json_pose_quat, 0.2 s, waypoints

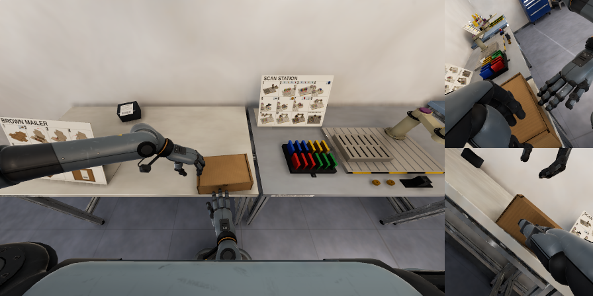R 293 12 -2, 34 3 -94, 94 10 34, 28, tips 58 103 74, 33 143 97, 6 153 102, -22 144 97. L 414 122 160, -7 -4 -100, -15 99 -3, 36, tips 16 -20 124, 26 -73 125, 6 -73 124, -15 -73 121. Base. Head 0 51. Camera 126 0 672, 63 0 -78, 0 -100 0
{"right": {"position": [0.293, 0.012, -0.002], "rotation": [0.118, 0.660, 0.732, 0.126], "gripper": 0.028, "thumb": [0.058, 0.103, 0.074], "index": [0.033, 0.143, 0.097], "middle": [0.006, 0.153, 0.102], "ring": [-0.022, 0.144, 0.097]}, "left": {"position": [0.414, 0.122, 0.160], "rotation": [0.035, 0.076, -0.996, 0.017], "gripper": 0.036, "thumb": [0.016, -0.020, 0.124], "index": [0.026, -0.073, 0.125], "middle": [0.006, -0.073, 0.124], "ring": [-0.015, -0.073, 0.121]}, "base": [0.000, 0.000, 0.000], "head": [0.002, 0.894]}

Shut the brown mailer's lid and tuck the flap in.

{"right": {"position": [0.309, 0.012, -0.002], "rotation": [0.116, 0.660, 0.731, 0.126], "thumb": [0.059, 0.104, 0.074], "middle": [0.006, 0.152, 0.101]}, "left": {"position": [0.415, 0.122, 0.160], "gripper": 0.037, "middle": [0.006, -0.074, 0.125]}, "head": [-0.001, 0.894]}
